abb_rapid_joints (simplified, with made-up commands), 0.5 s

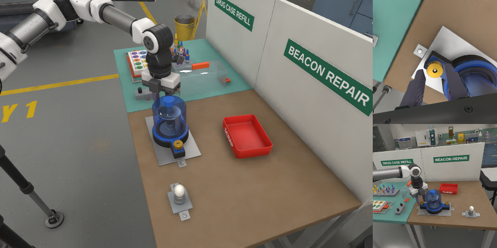R joints -35 109 93 103 72 83 -101, 712 -151 844, 0 0 -100, 56 -83 0, 33. Torso joints 507. Camera 481 -725 1322, 36 64 -68, 88 -48 1
MoveAbsJ [-34.6,109.3,93.5,103.4,72.1,82.5,-101.3], v10, fine, tool0;
g_MoveTo 33.3;
Set_torso [506.7];

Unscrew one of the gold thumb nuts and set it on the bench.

MoveAbsJ [-34.5,108.9,94.0,103.3,72.6,82.2,-101.2], v20, fine, tool0;
g_MoveTo 19.3;
